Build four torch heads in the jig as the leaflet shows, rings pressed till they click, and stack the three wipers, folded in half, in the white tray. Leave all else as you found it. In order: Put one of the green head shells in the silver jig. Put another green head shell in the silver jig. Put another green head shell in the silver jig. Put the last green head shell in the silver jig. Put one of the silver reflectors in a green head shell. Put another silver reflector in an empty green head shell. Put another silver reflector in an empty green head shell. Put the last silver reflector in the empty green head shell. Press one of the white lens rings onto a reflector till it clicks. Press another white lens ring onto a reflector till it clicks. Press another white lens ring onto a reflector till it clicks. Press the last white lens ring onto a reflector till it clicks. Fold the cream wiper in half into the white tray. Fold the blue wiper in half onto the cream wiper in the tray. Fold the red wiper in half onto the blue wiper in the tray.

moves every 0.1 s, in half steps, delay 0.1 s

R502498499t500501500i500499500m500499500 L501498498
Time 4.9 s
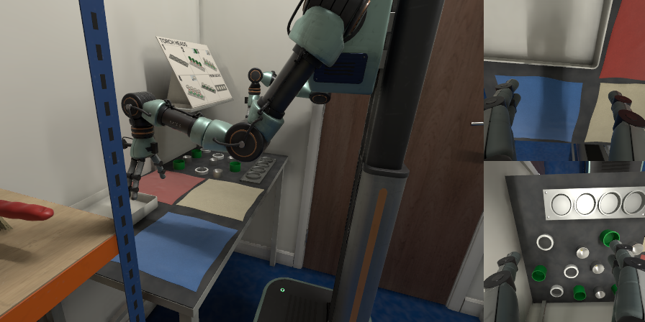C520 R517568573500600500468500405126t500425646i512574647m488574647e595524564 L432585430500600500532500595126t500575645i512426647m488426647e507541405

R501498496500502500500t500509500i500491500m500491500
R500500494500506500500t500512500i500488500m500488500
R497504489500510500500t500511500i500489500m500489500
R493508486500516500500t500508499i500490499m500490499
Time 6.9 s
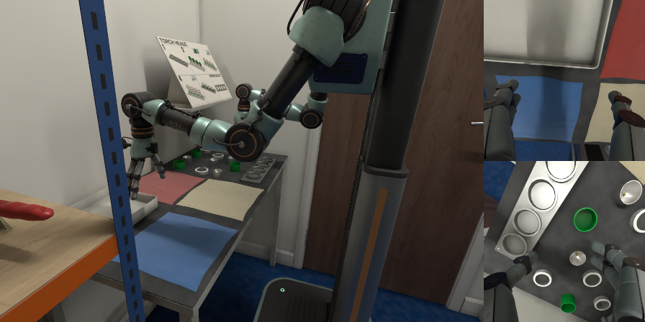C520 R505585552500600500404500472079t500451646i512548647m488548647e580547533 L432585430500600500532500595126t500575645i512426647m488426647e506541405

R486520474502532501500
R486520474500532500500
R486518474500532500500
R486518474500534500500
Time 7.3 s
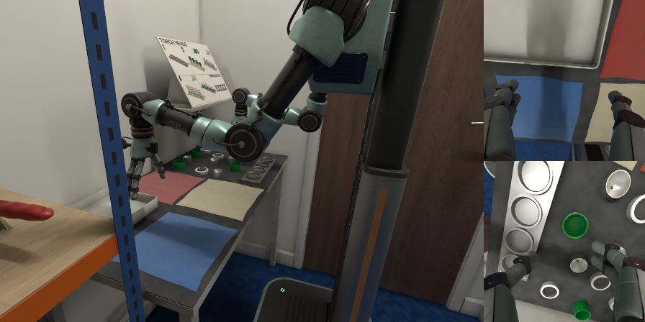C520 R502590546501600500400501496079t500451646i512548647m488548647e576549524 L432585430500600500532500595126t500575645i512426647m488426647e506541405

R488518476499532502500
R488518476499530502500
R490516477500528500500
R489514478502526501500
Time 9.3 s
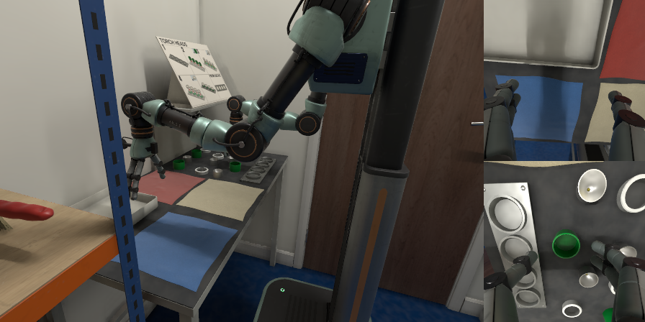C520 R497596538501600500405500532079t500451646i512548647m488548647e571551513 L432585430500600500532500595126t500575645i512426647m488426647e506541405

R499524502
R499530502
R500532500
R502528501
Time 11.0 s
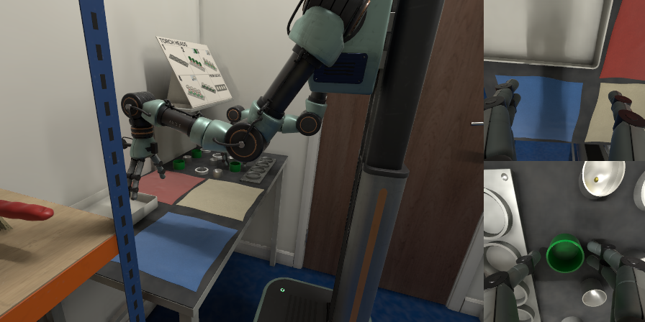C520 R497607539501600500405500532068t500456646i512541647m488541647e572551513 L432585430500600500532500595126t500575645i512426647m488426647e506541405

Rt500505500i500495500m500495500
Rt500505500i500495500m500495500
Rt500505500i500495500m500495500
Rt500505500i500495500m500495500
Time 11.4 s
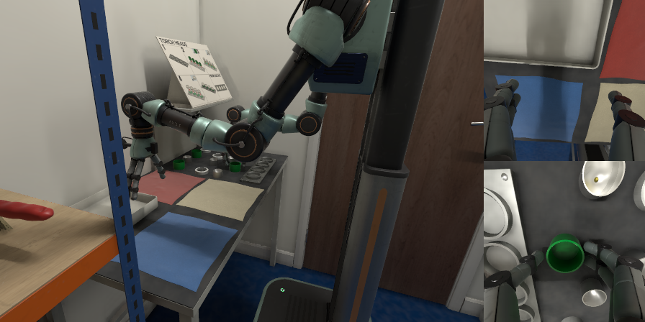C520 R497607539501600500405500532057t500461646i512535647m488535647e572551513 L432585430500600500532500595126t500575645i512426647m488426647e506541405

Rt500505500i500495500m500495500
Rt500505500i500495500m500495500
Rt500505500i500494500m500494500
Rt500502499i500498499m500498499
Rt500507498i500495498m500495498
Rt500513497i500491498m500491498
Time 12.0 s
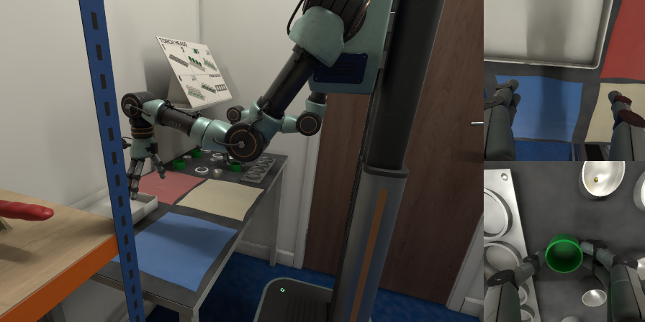C520 R497607539500600500405500532048t500465646i512530647m488531647e572551513 L432585430500600500532500595126t500575645i512426647m488426647e506541405

Rt500515497i500490498m500490498
Rm500490498
Ri500489498m500489498
R500492500
R500486500
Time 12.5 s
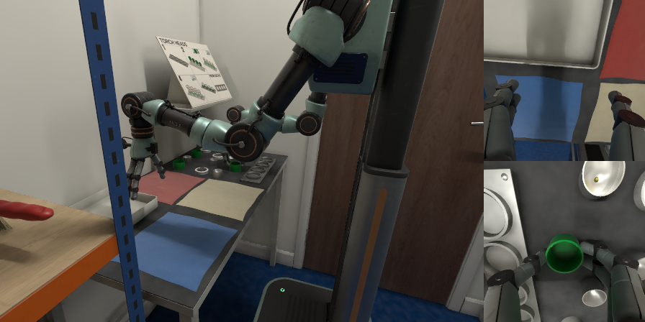C520 R497607539501600500405501532046t500467645i512530646m488530646e572551513 L432585430500600500532500595126t500575645i512426647m488426647e506541405

R502474501
R504464501
R511460505
R524460513
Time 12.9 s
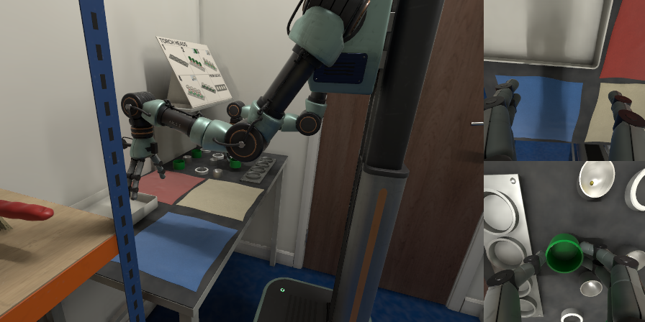C520 R497601539500600500405500532046t500467645i512530647m488530647e572551513 L432585430500600500532500595126t500575645i512426647m488426647e506541405

R539470525
R552480537
R565490544
R572496548
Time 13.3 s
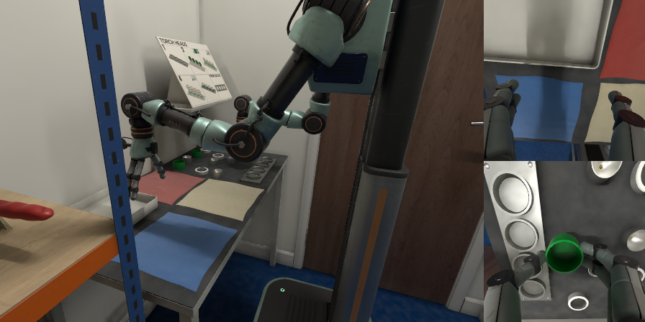C520 R506596545500600500405500532046t500467645i512530647m488530647e579550520 L432585430500600500532500595126t500575645i512426647m488426647e506541405

R575498551
R573498551
R574498549
R574500549
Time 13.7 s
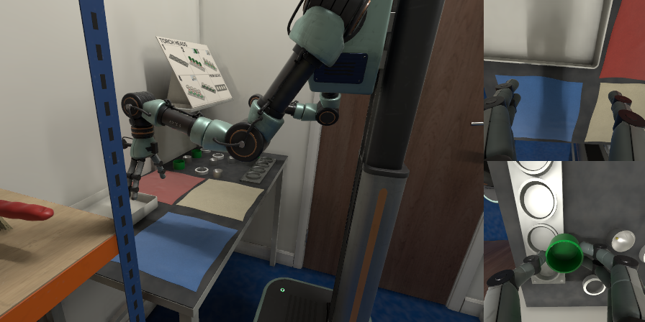C520 R522596556500600500405500532046t500467645i512530647m488530647e597543537 L432585430500600500532500595126t500575645i512426647m488426647e506541405

R565502544
R554506537
R539510525
R525512515
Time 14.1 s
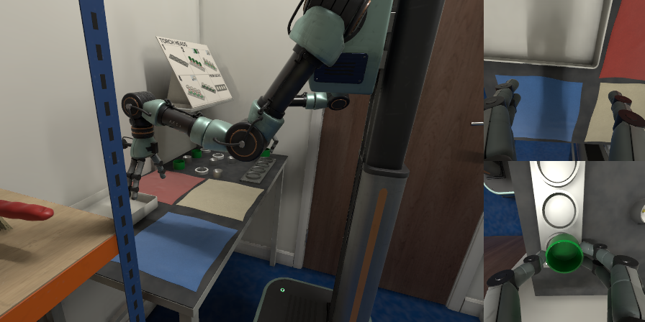C520 R534597566501600500405500532046t500467645i512530647m488530647e611529553 L433585430500600500532500595126t500575645i512426647m488426647e506541405

R513510506
R504506499
R502502499
hold
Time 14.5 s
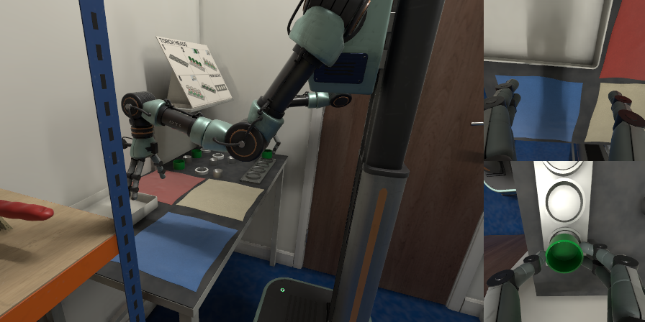C520 R537600567500600500405500532046t500467645i512530647m488530647e614526555 L432585430500600500532500595126t500575645i512426647m488426647e506541405

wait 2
R501498498
R501500498
R501504498
R501506498
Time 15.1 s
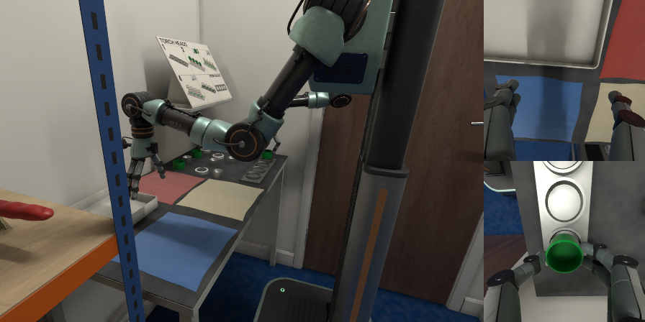C520 R537600567501600500405500532046t500467645i512530647m488530647e614526555 L432585430500600500532500595126t500575645i512426647m488426647e506541405

R499508498
R499510498
R501510498
R501510498
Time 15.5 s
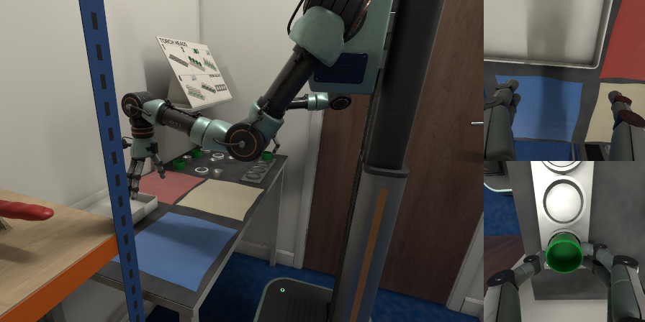C520 R536603567500600500405500532046t500467645i512530647m488530647e613528553 L432585430500600500532500595126t500575645i512426647m488426647e506541405

R501508498
R502506499
R502504499
R502502499
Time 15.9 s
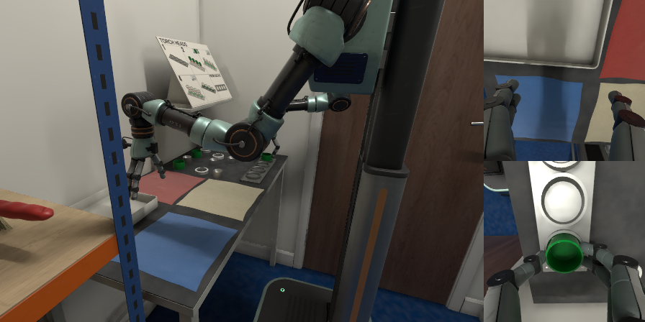C520 R536605567500600500405500532046t500467645i512530647m488530647e612530551 L432585430500600500532500595126t500575645i512426647m488426647e506541405

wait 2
R501498498t500510498i500492498m500492498
Rt500503500i500497500m500497500
Rt500499500i500501500m500501500
Rt500498500i500502500m500502500
Rt500497500i500504500m500503500
Rt500496500i500504500m500504500
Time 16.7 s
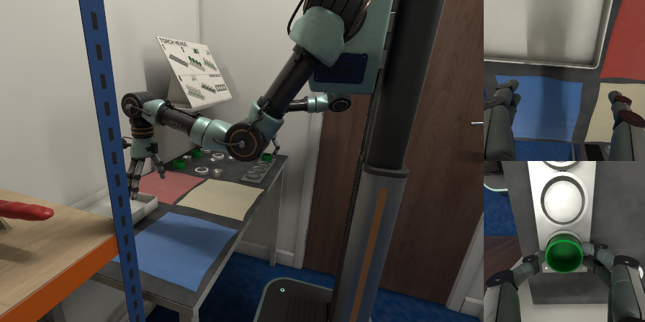C520 R536605567500600500405500532050t500465646i512532647m488532647e612530551 L432585430500600500532500595126t500575645i512426647m488426647e506541405

Rt500489500i500512500m500512500
Rt500492500
Rt500494500
hold
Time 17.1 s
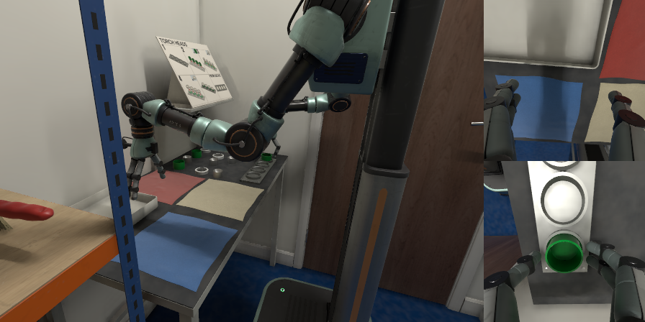C520 R536605567500600500405500532069t500456646i512542647m488542647e612530551 L432585430500600500532500595126t500575645i512426647m488426647e506541405

Rm500501500
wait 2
R502492499t500499500i500501500m500501500
R501484498
R500474500
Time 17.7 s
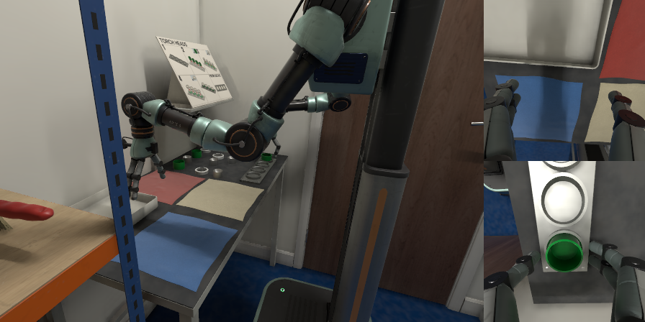C520 R536604567501600500405500532072t500455646i512544647m488544647e612530551 L432585430500600500532500595126t500575645i512426647m488426647e506541405

R498468501502498501500i500501500
R490464508504494501500
R480468513506488502500
R469478523512482501500
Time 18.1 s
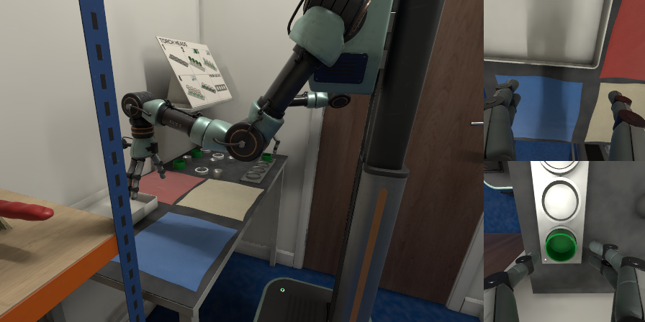C520 R534598569500600502404499529073t500454646i512544647m488544647e613526555 L432585430500600500532500595126t500575645i512426647m488426647e506541405

R459486530515478500500
R451492535516476500500
R451496535518474501500
R451498535518474501500
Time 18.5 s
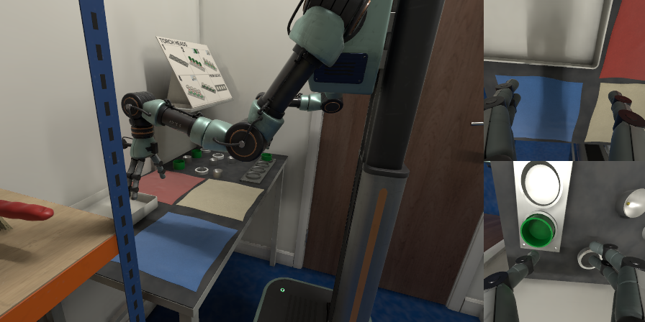C520 R525595576498599512401497513073t500454646i512545647m488544647e605532552 L432585430500600500532500595126t500575645i512426647m488426647e506541405

R451498536518472501500
R448498538520472503500
R451498536518474503500
R451498536518474501500
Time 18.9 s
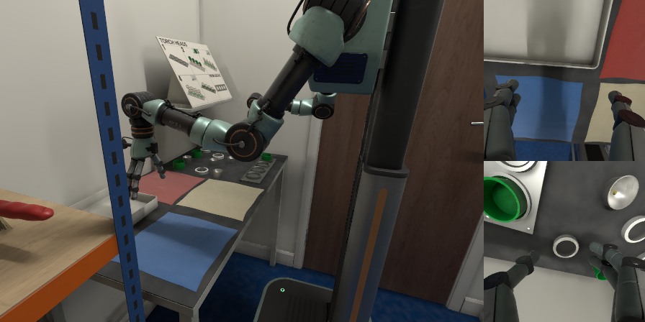C520 R513595585493597525400495491073t500454646i512545647m488544647e595538547 L432585430500600500532500595126t500575645i512426647m488426647e506541405

R451498536518474501500
R451498536518472503500
R453498535518474503500
R455500536518476503500
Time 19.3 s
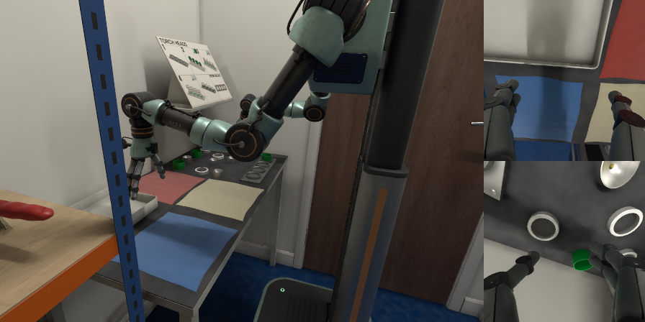C520 R502596593486593535404497471073t500454646i512545647m488544647e586541545 L432585430500600500532500595126t500575645i512426647m488426647e506541405

R457504536516478502500
R461508537512484501500
R466512534508490502500
R471514530
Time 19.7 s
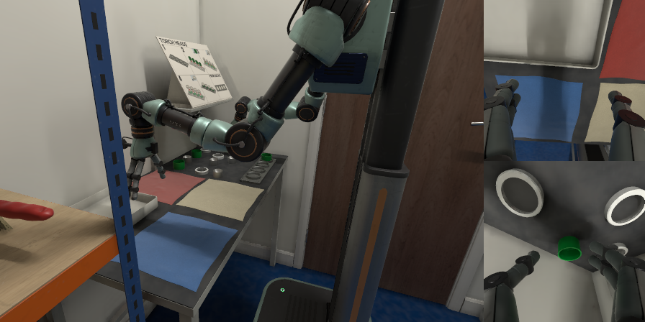C520 R493597602480589542410500457073t500454646i512545647m488544647e578541544 L432585430500600500532500595126t500575645i512426647m488426647e507541405

R481512526
R489508518
R494504509
R497500503
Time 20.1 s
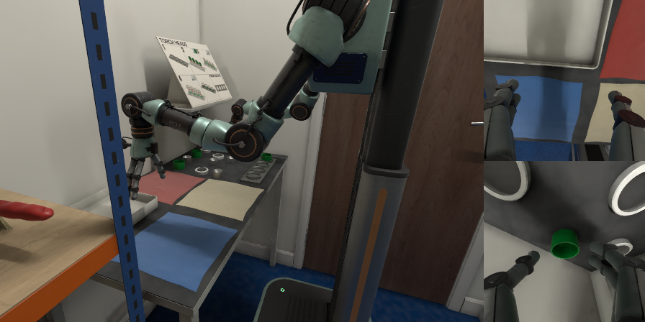C520 R488600607479588542410500456073t500454646i512545647m488544647e571540545 L432585430500600500532500595126t500575645i512426647m488426647e507541405

R500498500
hold
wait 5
R500500500
R499502502
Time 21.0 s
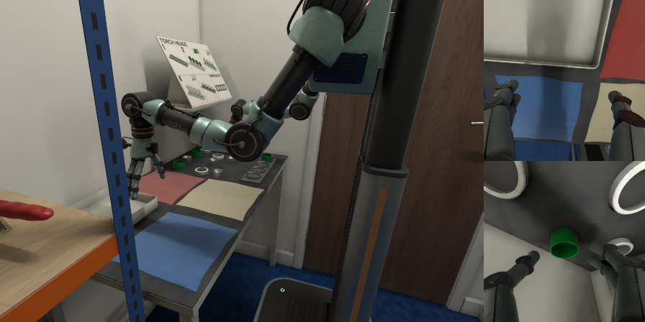C520 R488600607479588542410500456073t500454646i512545647m488544647e570540545 L432585430500600500532500595126t500575645i512426647m488426647e507541405

R496508507
R495514511
R492518514
R492520514
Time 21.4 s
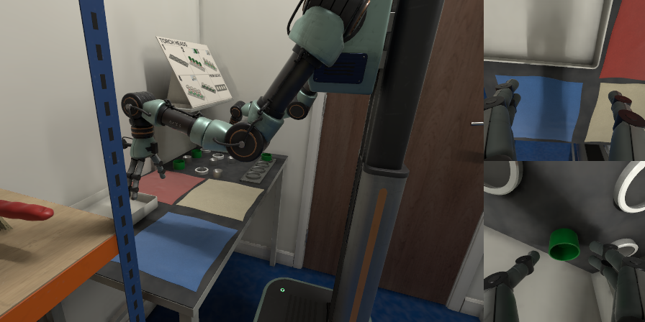C520 R487603609479588542410500456073t500454646i512545647m488544647e568539545 L432585430500600500532500595126t500575645i512426647m488426647e507541405

R495520511
R498516506
R499510502
R500504500
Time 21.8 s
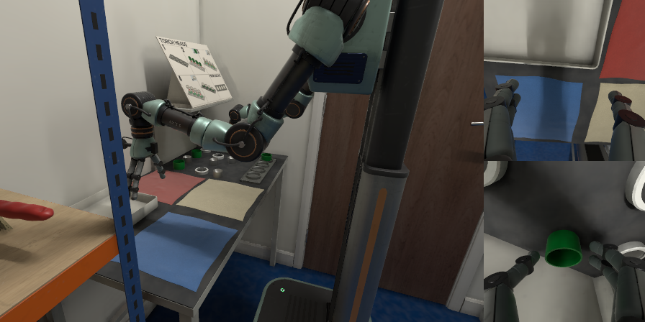C520 R485608612479588542410500456073t500454646i512545647m488544647e563538545 L432585430500600500532500595126t500575645i512426647m488426647e507541405

R502500499
hold
R502498499
hold
Rt500504500i500496500m500496500
Rt500505500i500495500m500495500
hold
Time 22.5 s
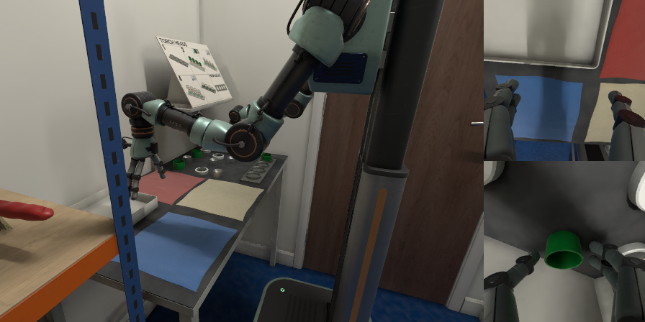C520 R485609612479588542410500456070t500456646i512543647m488543647e563538545 L432585430500600500532500595126t500575645i512426647m488426647e507541405

Rt500505500i500495500m500495500
Rt500505500i500495500m500495500
Rt500505500i500495500m500495500
Rt500505500i500495500m500495500
Rt500505500i500495500m500495500
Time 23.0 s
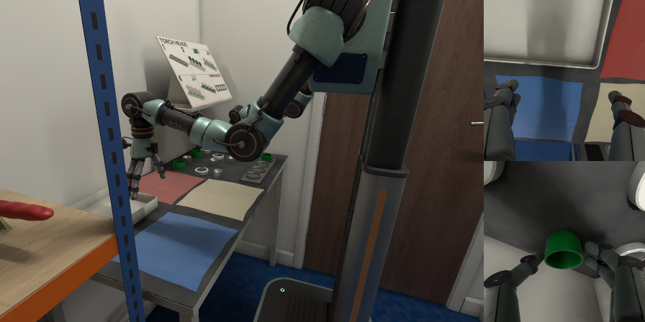C520 R485609612479588542410500456057t500462646i512537647m488537647e563538545 L432585430500600500532500595126t500575645i512426647m488426647e507541405

Rt500505500i500495500m500495500
Rt500505500i500495500m500495500
Rt500501500i500499500m500495500
Rt500504499i500497499m500497499
Rt500509498i500494499m500494499
